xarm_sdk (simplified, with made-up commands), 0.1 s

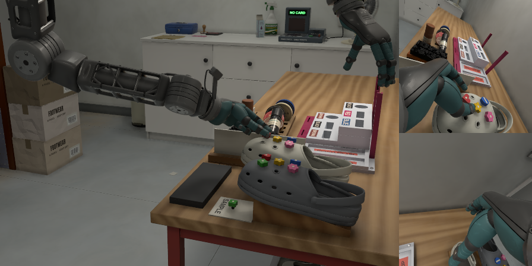R 432 -334 284, 14 4 -99, -49 -87 -10, 96, tips 15 -12 123, 21 106 124, 4 106 125, -13 107 122. L 350 -130 139, 17 -85 -49, -95 -27 14, 20, tips 15 -22 124, 15 -71 126, 7 -44 74, -10 -40 66. Base. Camera -620 -507 476, 82 47 -32, 50 -87 0
right.set_servo_cartesian([432.1, -333.6, 284.3, -174.2, -5.9, -30.2])
right.set_gripper_position(850)
right.move_thumb(14.9, -12.0, 123.1)
right.move_index(21.1, 105.6, 124.2)
right.move_middle(3.9, 106.3, 125.3)
right.move_ring(-12.6, 106.7, 121.6)
left.set_servo_cartesian([350.2, -130.2, 138.6, 164.2, -59.1, -60.7])
left.set_gripper_position(175)
left.move_thumb(15.1, -22.4, 124.2)
left.move_index(15.1, -70.8, 125.7)
left.move_middle(6.6, -43.6, 73.7)
left.move_ring(-9.9, -40.0, 65.7)
base.move(0.0, 0.0, 0.0)

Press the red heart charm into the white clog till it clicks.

left.set_servo_cartesian([348.8, -130.5, 147.5, 166.2, -54.9, -62.8])
left.set_gripper_position(176)
left.move_thumb(15.3, -22.5, 124.2)
left.move_index(15.1, -70.5, 125.6)
left.move_middle(6.5, -43.7, 73.7)
left.move_ring(-10.0, -40.0, 65.8)
base.move(-0.1, 0.0, 0.0)
